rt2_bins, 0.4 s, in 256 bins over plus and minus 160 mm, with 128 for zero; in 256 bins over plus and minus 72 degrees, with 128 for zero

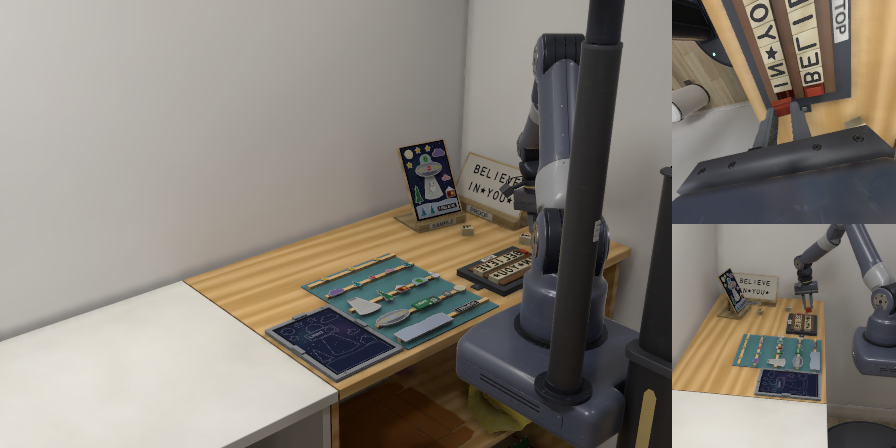R 369 -343 67, -19 1 -98, 98 2 -19, 20. Base. Camera -676 1090 844, 72 -57 -39, -62 -78 -1

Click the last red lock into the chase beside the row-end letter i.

0 128 128 126 128 128 128 228 128 128 128
